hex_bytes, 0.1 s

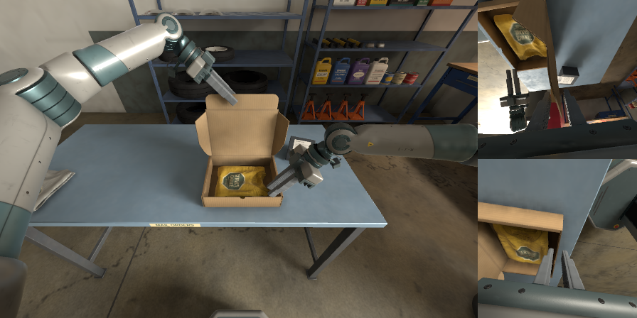R 112 475 367, -57 82 -1, 0 0 -100, 20. L -20 253 592, 69 72 -1, 0 2 100, 30. Base. Head 0 42. Camera 578, 0 67 74, 100 0 0

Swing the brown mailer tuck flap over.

7FF807816800800800D86809804803800800800C35800800800800800
